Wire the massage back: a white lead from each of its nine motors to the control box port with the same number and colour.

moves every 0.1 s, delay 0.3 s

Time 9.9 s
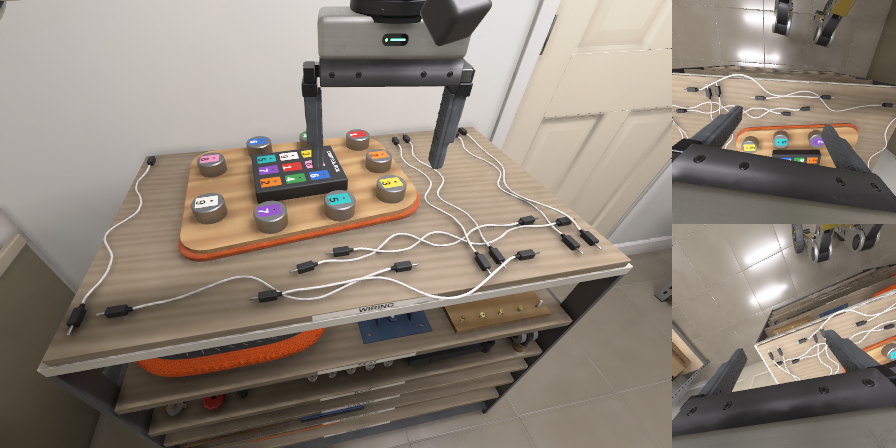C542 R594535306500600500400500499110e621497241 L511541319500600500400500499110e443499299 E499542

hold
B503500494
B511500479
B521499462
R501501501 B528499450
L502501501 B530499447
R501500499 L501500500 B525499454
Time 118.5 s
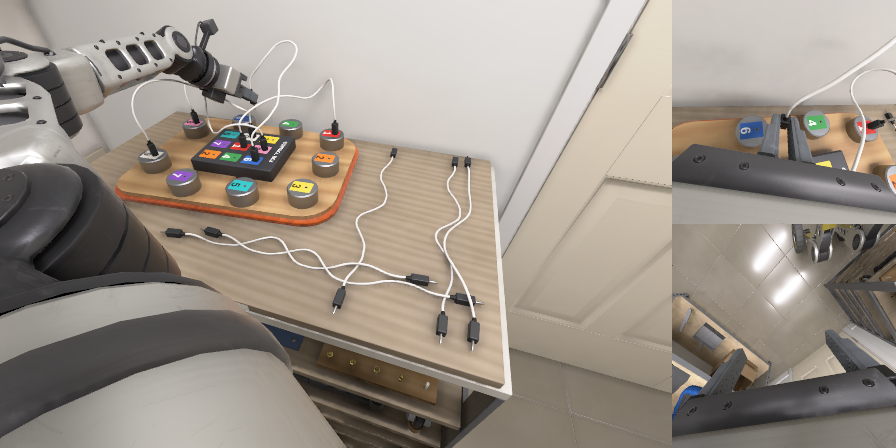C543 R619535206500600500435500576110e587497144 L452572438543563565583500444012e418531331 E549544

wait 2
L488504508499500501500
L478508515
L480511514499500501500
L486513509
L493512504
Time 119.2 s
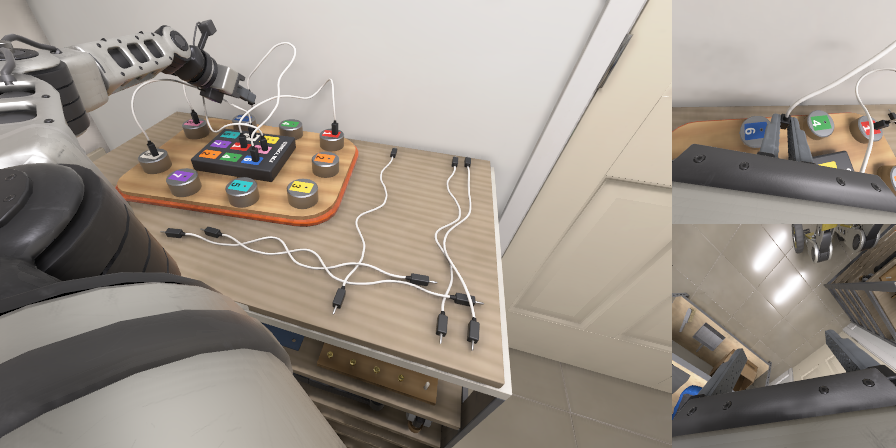C543 R619535206500600500435500576110e587497144 L448573441543564564583500444012e423531334 E549543

L498510501
L499508500
L500507500
L500506500
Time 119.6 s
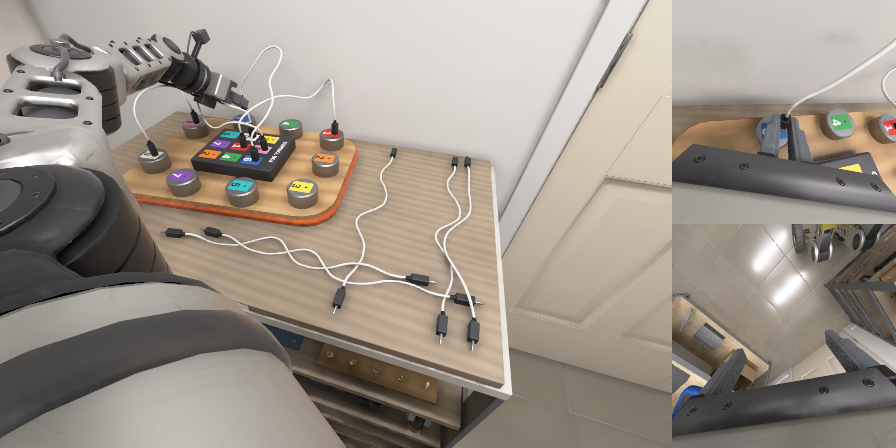C543 R619535206500600500435500576110e587497144 L444578444543564564583500444012e428532338 E549544

L501503501
hold
L500501501
hold
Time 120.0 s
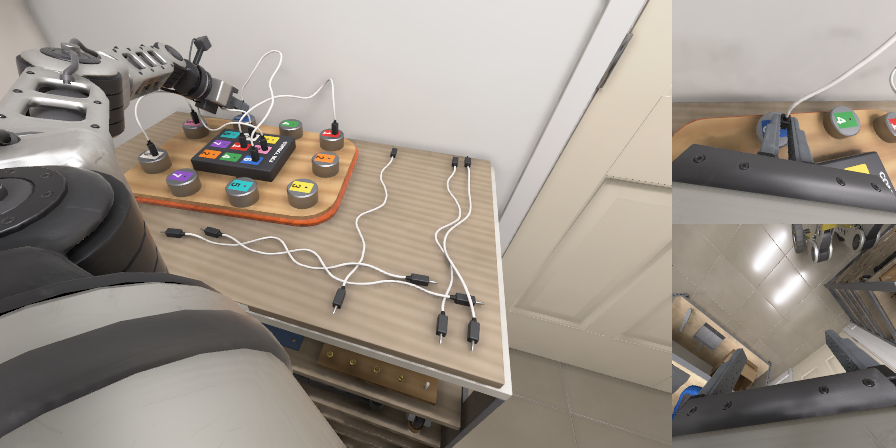C543 R619535206500600500435500576110e587497144 L444581444543565563583500444012e429533338 E549544

hold
L501501501
L501502501500500500500
L501504501
L501505501
L501505501
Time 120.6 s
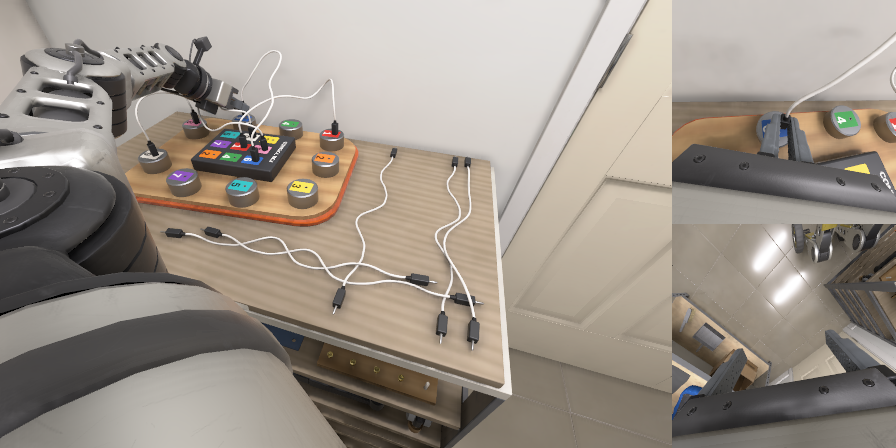C543 R619535206500600500435500576110e587497144 L444581444543565563583500444012e429533339 E549544

hold
hold
L501505501499500501500
L501509501
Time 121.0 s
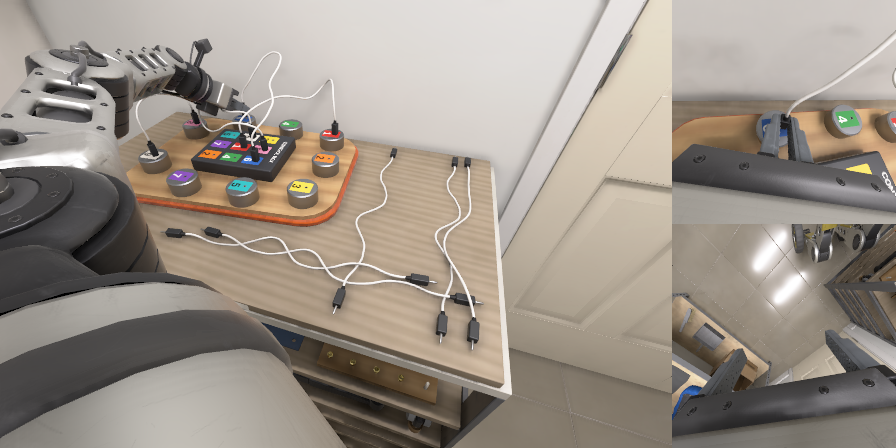C543 R619535206500600500435500576110e587497144 L444582444543565563583500444012e429533339 E549544

L501512502499500501500
L502514502498501502500
L502514502
Le505508502
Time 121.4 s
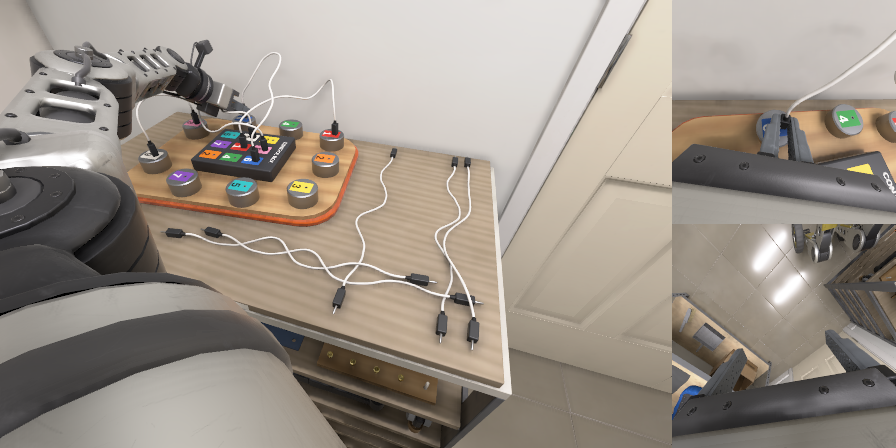C543 R619535206500600500435500576110e587497144 L444583444543565563583500445012e431534340 E549544

L502511502
hold
hold
L502509502499500501500
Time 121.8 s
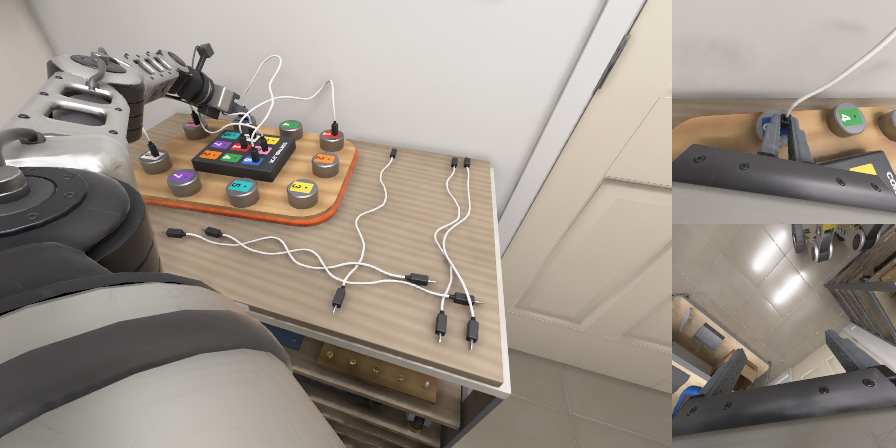C543 R619535206500600500435500576110e587497145 L444584445543565563583500444012e432536341 E549544

L502505501500500500500
L501503501
L501500500501500500500
L501499500
